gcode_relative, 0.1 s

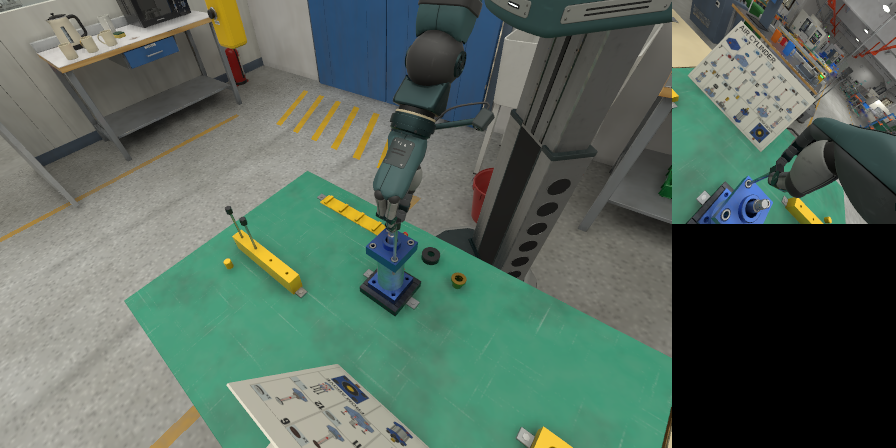R 439 462 263, 0 0 -100, 65 76 0, 3, tips 15 35 124, 16 60 126, 7 45 63. Base. Camera 514 822 645, 5 -69 -72, -99 4 -11

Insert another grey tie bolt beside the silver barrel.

G91 G1 X-0.1 Y0.1 Z-13.0 A0.0 B0.0 C0.0 S0.2
